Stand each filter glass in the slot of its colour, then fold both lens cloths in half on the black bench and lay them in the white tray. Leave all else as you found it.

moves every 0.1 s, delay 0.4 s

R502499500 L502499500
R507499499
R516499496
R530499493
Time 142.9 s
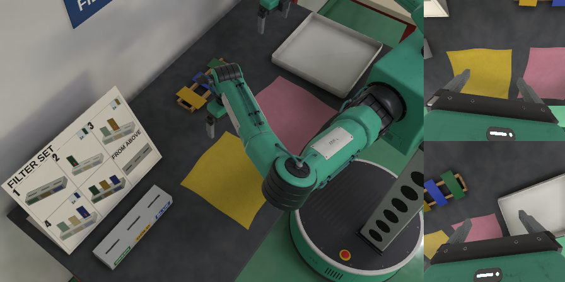C556 R554768553500600500574500567110e637731593 L510780453499600500574500567110e544714366

R543499489e525492517
R551499487e531485518
R554499486e532489518
R554499487
R553499487
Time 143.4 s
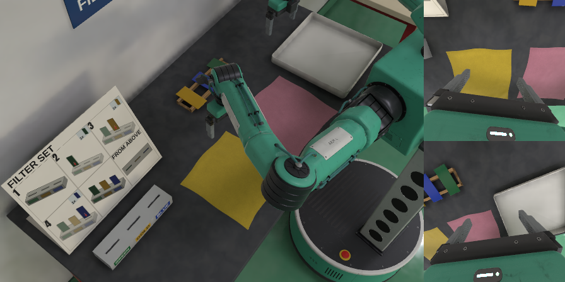C556 R568769550500600500574500567110e645730599 L510780453500600500574500567110e544714366

R545499489
R532499492
R519499495
hold
hold
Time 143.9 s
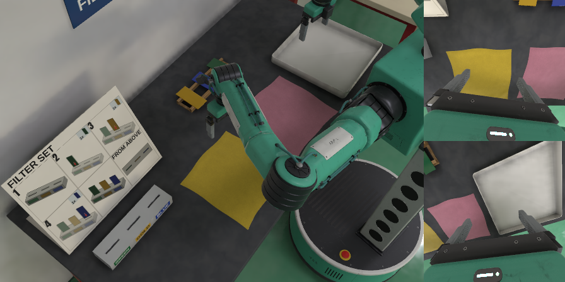C556 R593769544499600500574501567110e660727607 L511780453500600500574500567110e544714366

R501499499500500500500
hold
R502499500 B499501501
B494505504
B484512510
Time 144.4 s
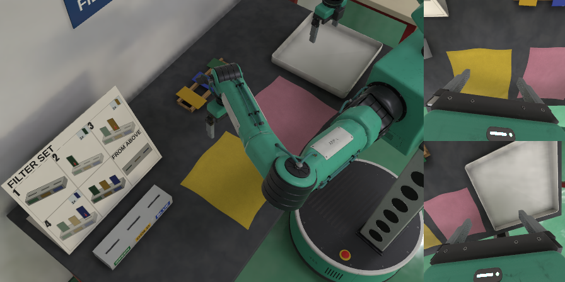C556 R598768542500600500574500567110e663727608 L510780453500600500574500567110e544714366

B473521517
B465528523
B458533528
L500500498 B453535530
B452537531
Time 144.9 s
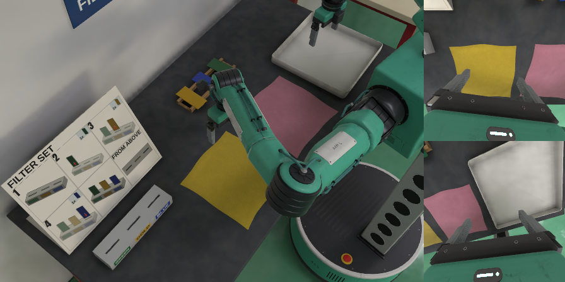C556 R596769533500600499572501569110e659726600 L512780441500600499572501569110e548714354

B453536531
B457533529
B463528524
B472522518
B481515513
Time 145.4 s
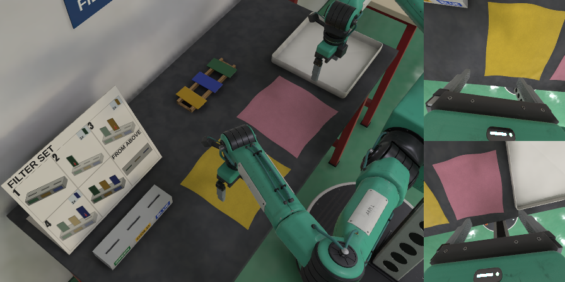C556 R592768492500600500564500577110e647726566 L518780391500600500564500577110e564714310

hold
hold
hold
hold
hold
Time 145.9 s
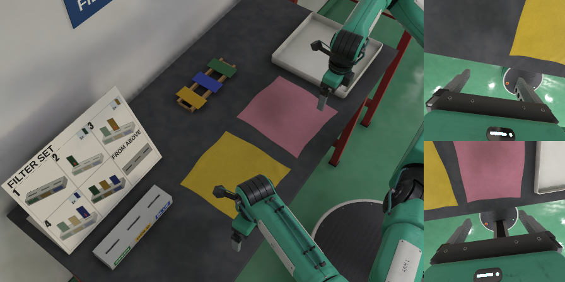C556 R592768470500600500559500581110e642727549 L525780365500600500559500581110e574714287

hold
hold
hold
hold
hold
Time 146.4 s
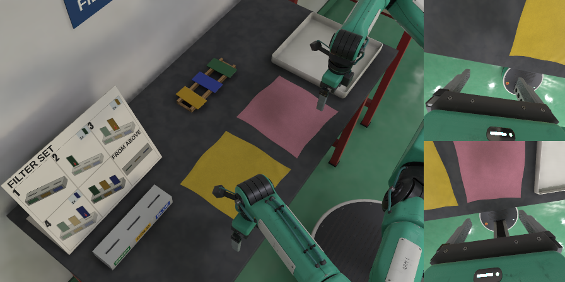C556 R592768470500600500559500581110e642726548 L525780365500600500559500581110e575714287

hold
L501499500
L500500500501502500500
L498501501502504501500
L496502501502505501500e496513497
L494503501503507501500e495519496
L492505502504510502500e495520496
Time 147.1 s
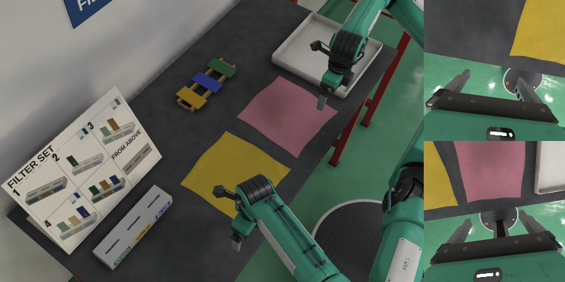C556 R592768471500600500559500581110e642727549 L524780366500600500560500580110e575715287

L490506504505512503500e493524497
L489507507505514503500e491528497
L487508509505516504500e489530499
L486509512506517504500e487532502
L485510516506520505500e485534504
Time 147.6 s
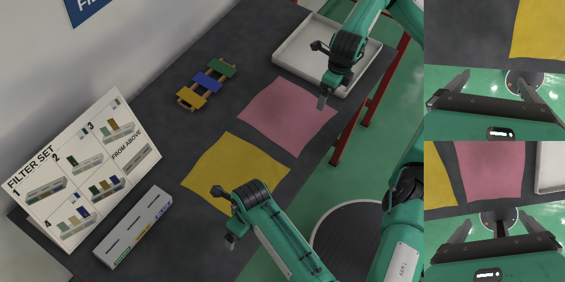C556 R592768471500600500559500581110e642727549 L520783366498600506571497571110e573723285

L484510520505522507500e482536507
L483508524505524508500e480533510
L482507530504526509500
L482506535504528510500e473532521
L483504539503529511500e473526524
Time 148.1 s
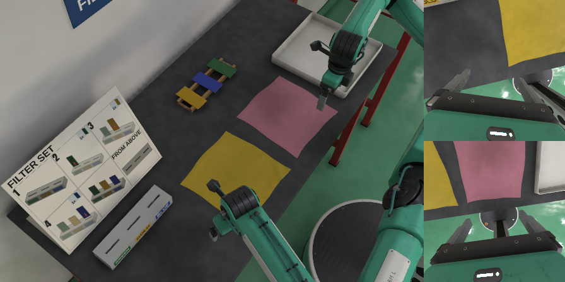C556 R592768471500600500559500581110e642726549 L512788373495598518591497542110e566740286

L484500545502530513500e471521529
L486497554501532515500e468520536
L491494563501532515500e465515544
L497490569500531515500e465508549
L502485573499531516500e466502554
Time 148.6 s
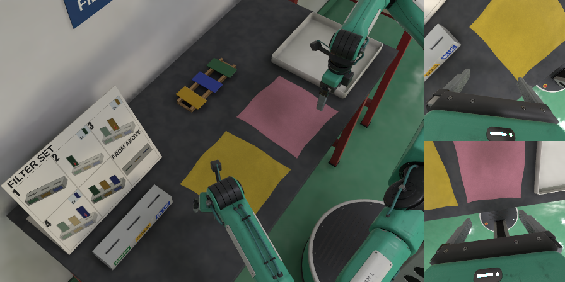C556 R592768471500600500559500581110e642727549 L501792392490595529599513491110e552756298

L506480574498531517500e469495556
L509477572497530518500e473489556
L512474569496529519500e477481557
Re500501500 L515471565495529520500e482475556
Re500500500 L517469561494527521500e487472554
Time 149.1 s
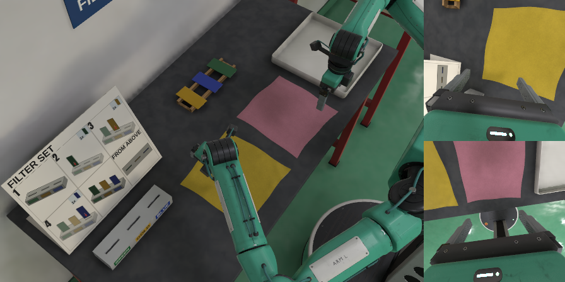C556 R592768471500600500559500581110e642726549 L498787429484592537568537437110e534759326

L518468556493525522500e492469552
L519469550493523521500e496468547
L519469545492521520500e500466545
L518470541492520520500e503466541
L518474536492517520500e506469536
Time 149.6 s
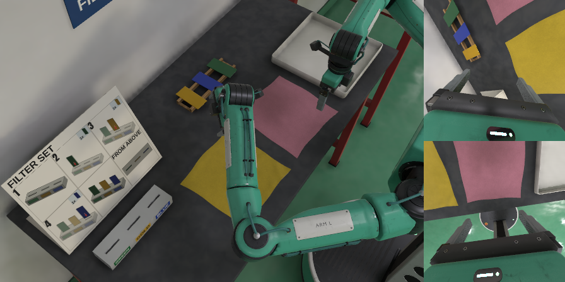C556 R592768471500600500559500581110e642727548 L505772465471587539508543410110e525744356

L517475530493515518500e508470531
L515477525494513516500e508476526
L512480520494510514500e508480522
L510484516495508511500e508482519
L509486513496506509500e507485515
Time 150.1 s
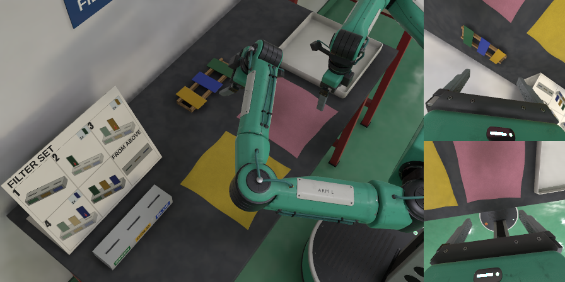C556 R592768471500600500559500581110e642726548 L515757489454579540460522411110e527725377

L507490509497505507500e505491511
L505494505498503504500e503495506
L502497501
hold
hold
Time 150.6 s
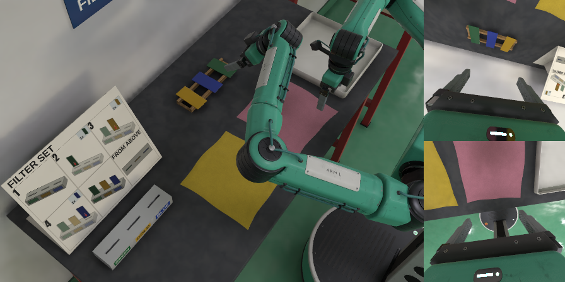C556 R592768471500600500559500581110e642726548 L520748499443572541443502418110e531716386

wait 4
L502498499
hold
hold
L501499499
hold
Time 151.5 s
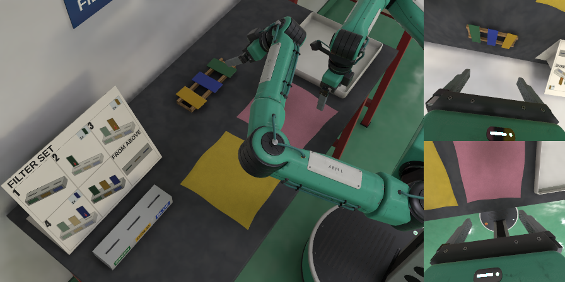C556 R592768471500600500559500581110e642726548 L521747499443571541442500419110e532715386

L501502501500500500462
L501507506
L500516513
L500527522
L500536529
L499539533
L499540534
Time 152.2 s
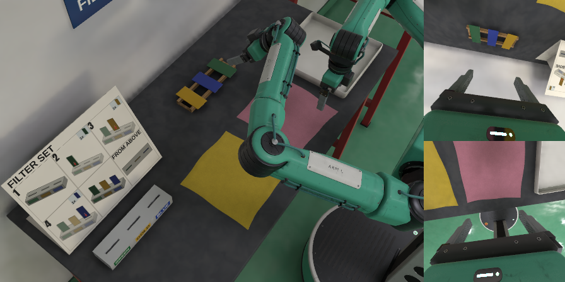C556 R592768471500600500559500581110e642726548 L521749501443571541442500419075e532717389

L500540535e508522534
L499538535e511521536
L499537536501500501500
L499537535
L499536529
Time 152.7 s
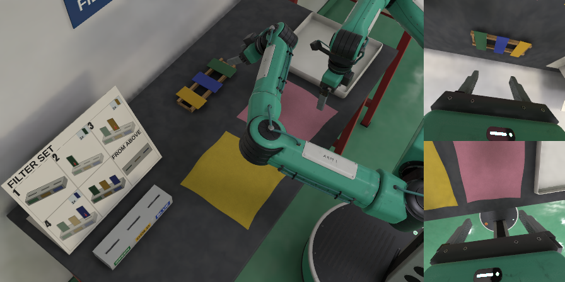C556 R592768471500600500559500581110e642726548 L520770518443571541442500419072e534728406

L500532521
L500522510
L501512502
L501505498
hold
